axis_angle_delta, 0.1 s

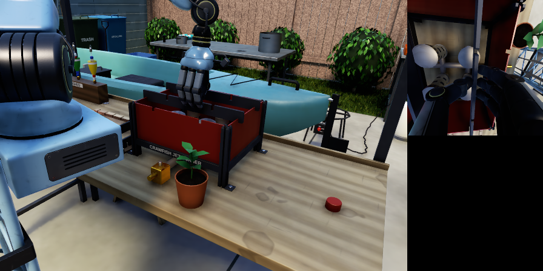R 553 61 237, -12 -1 -99, -96 -24 12, 6, tips 0 -16 175, 30 12 178, 0 13 178, -30 12 178. Base. Camera -96 -614 544, 65 63 -42, 71 -71 3

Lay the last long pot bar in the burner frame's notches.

position: 0.0 0.0 -0.1; rotation: 0.73 0.68 -0.10 0.1; gripper: 1.0; thumb: 0.0 -0.1 0.0; index: 0.0 0.2 0.0; middle: 0.0 0.1 0.0; ring: 0.0 0.2 0.0
base: 0.0 0.0 0.0
